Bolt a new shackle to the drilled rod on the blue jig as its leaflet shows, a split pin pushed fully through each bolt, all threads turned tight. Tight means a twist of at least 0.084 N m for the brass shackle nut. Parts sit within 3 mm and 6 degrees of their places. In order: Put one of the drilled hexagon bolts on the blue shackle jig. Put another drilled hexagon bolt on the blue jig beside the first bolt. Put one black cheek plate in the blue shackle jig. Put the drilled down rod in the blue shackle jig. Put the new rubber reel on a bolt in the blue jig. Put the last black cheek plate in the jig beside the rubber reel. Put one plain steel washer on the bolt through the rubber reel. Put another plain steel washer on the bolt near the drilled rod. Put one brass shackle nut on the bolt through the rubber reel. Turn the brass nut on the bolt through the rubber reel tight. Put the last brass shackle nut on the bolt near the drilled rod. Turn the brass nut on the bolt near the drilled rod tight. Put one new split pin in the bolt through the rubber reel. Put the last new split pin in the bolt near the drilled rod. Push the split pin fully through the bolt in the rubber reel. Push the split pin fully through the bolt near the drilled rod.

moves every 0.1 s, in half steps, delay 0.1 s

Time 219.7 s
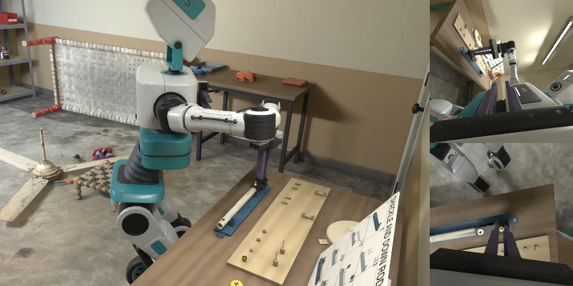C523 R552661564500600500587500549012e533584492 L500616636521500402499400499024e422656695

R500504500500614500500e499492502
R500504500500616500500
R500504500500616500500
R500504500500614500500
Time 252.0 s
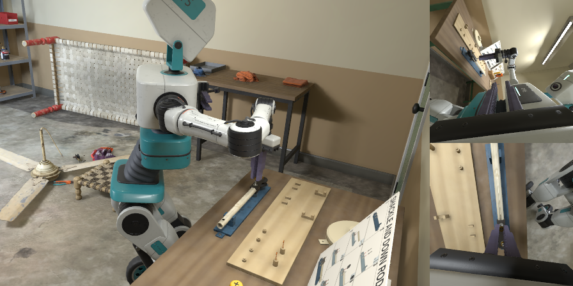C523 R545657550500600500426500567012e522590479 L500616636521500402499400500024e422656695

hold
R501502498500474500500e498492499
R501506498500452500500
R500512500500460500500
R500518500500476500500
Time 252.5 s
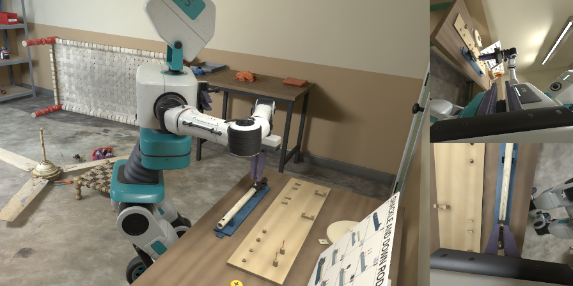C523 R545658550500600500412500547012e522590479 L500616636521500402499400500024e422656695

R500518500500488500500
R500516500
hold
hold
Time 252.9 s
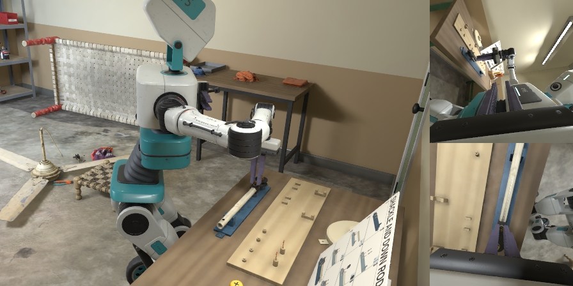C523 R545661550500600500409500542012e522591479 L500616636521500402499400499024e422656695

hold
R501504498500546500500
R501506498500594500500
R500506500500610500500
R500506500500612500500e500498500
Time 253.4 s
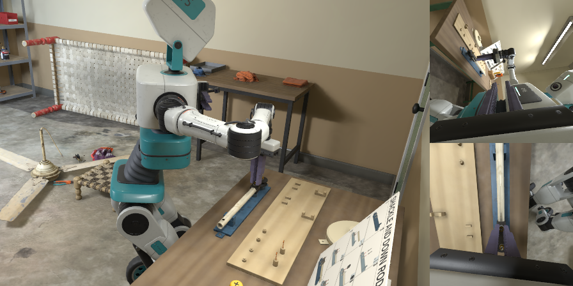C523 R545661550500600500436500577012e522592479 L500616636521500402499400500024e422656695

R501506498500612500500
R501506498500612500500
R501506498500612500500e498496499
R502506501500612500500
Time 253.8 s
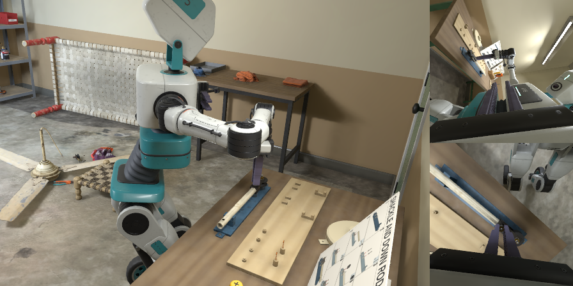C523 R545661550500600500515500599012e522591479 L500616636521500402499400500024e422656695

R500506500500614500500
R501506498500614500500
R501506498500612500500
R501506498500612500500e498494499
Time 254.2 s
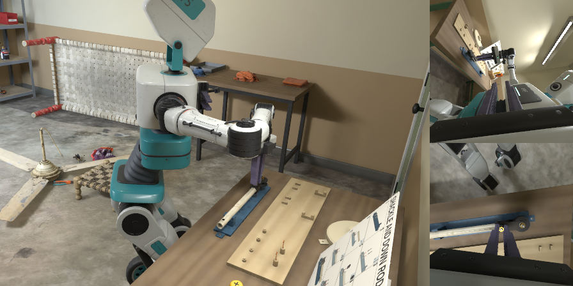C523 R545661550500600500584500555012e522591479 L500616636521500402499400499024e422656695

R501506498500612500500
R501506498500612500500
R501506498500614500500
R501506498500614500500
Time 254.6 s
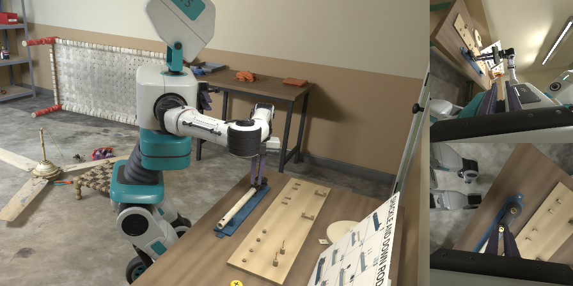C523 R545661550500600500597500474012e522590479 L500616636521500402499400499024e422657696

R501506498500612500500e500498500
R500506500500612500500
R500506500500612500500
R501506498500612500500e501496504
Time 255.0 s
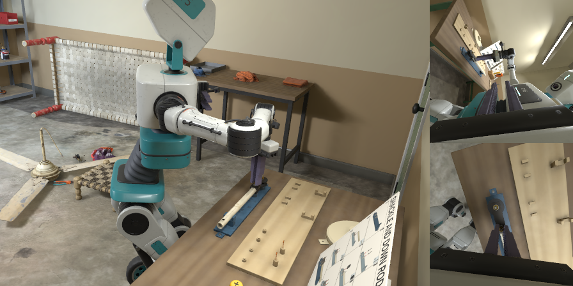C523 R545661550500600500545500411012e522590479 L500616636521500402499400500024e422656695

R501506498500612500500
R501506498500614500500
R500506500500614500500
R500506500499612502500
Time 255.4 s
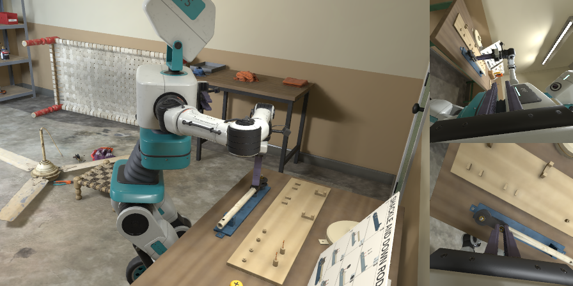C523 R545661550500600500463501407012e522590478 L500616636521500402499400499024e422656695

R500506500499612502500e503498503
R500506500500612500500
R500506500500612500500
R500506500500604500500e501498503
